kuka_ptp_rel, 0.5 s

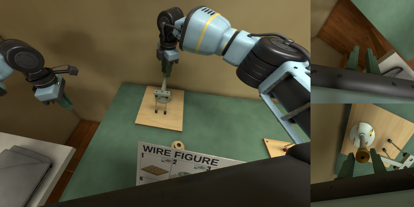R joints 120 17 -85 58 -93 94 -62, 650 -144 185, 0 0 -100, -98 -22 0, 37. L joints 124 49 -95 97 93 -88 -33, 538 281 162, -1 0 -100, -99 -17 1, 17. Torso joints 369. Base. Head -10 52. Camera 202 -13 531, 61 -11 -79, -17 -98 0

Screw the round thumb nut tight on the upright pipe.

R: PTP_REL {A1 0.22, A2 -0.01, A3 -0.28, A4 0.03, A5 0.20, A6 -0.06, A7 -54.95}
